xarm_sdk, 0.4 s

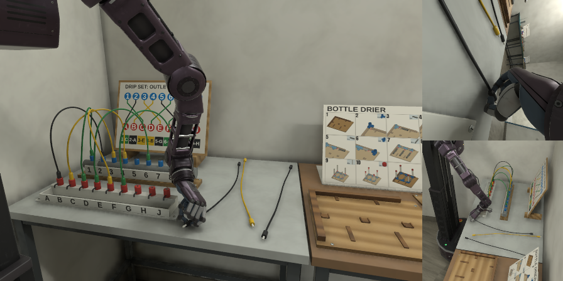R 275 -241 6, -52 12 -85, -21 -98 0, 2, tips 15 28 90, 16 49 91, 5 36 54, -8 34 49, -18 33 45. Base. Camera -296 -534 420, 90 35 -27, 36 -93 -1
arm.set_servo_cartesian([275.3, -240.8, 5.6, -179.8, 32.3, -12.2])
arm.set_gripper_position(24)
arm.move_thumb(14.7, 27.7, 89.7)
arm.move_index(15.7, 48.7, 91.1)
arm.move_middle(5.3, 36.4, 54.3)
arm.move_ring(-8.2, 33.8, 49.1)
arm.move_little(-17.7, 33.2, 44.5)
base.move(0.0, 0.0, 0.0)

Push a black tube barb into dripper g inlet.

arm.set_servo_cartesian([281.0, -235.4, 64.3, -173.9, 21.8, -10.1])
arm.set_gripper_position(0)
arm.move_thumb(15.7, 36.2, 86.2)
arm.move_index(17.2, 39.6, 86.6)
arm.move_middle(5.3, 37.4, 53.3)
arm.move_ring(-8.5, 35.4, 47.3)
arm.move_little(-17.7, 34.2, 43.6)
